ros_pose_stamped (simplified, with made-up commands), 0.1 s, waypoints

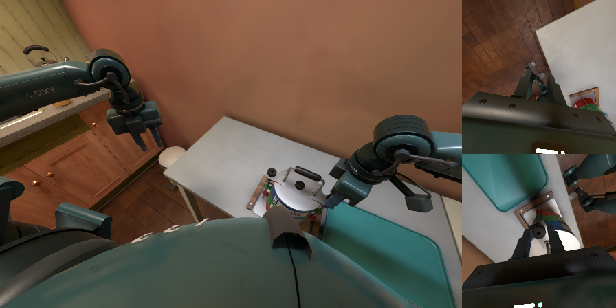R 348 -189 188, 0 0 -100, -87 50 0, 32. L 354 338 237, 0 0 -100, 61 -79 0, 33. Base. Head 16 49. Camera 105 21 565, 63 18 -75, 27 -96 0
right_pose: {position: {x: 0.3479, y: -0.1892, z: 0.1876}, orientation: {x: -0.500, y: 0.866, z: 0.000, w: 0.000}}
right_gripper: {position: 0.0323}
left_pose: {position: {x: 0.3543, y: 0.3381, z: 0.2369}, orientation: {x: -0.946, y: -0.325, z: 0.001, w: 0.001}}
left_gripper: {position: 0.0326}
base: {forward: 0.0000, left: 0.0000, turn_left: 0.000}
head: {pan: 0.271, tilt: 0.851}

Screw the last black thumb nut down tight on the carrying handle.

right_pose: {position: {x: 0.3476, y: -0.1892, z: 0.1871}, orientation: {x: -0.502, y: 0.865, z: 0.000, w: 0.000}}
left_pose: {position: {x: 0.3543, y: 0.3382, z: 0.2369}, orientation: {x: -0.947, y: -0.322, z: 0.001, w: 0.001}}
base: {forward: 0.0000, left: -0.0001, turn_left: 0.000}
head: {pan: 0.257, tilt: 0.849}
